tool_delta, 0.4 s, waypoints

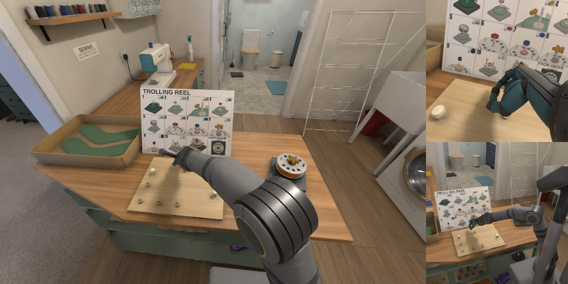R -150 509 489, -55 82 17, 29 0 96, 6, tips 15 25 90, 15 50 92, 5 38 53. Base. Camera 566, 0 64 76, 100 0 0

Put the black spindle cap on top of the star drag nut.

R420527406484500522494t500507497i501493497m500500500 B500500500
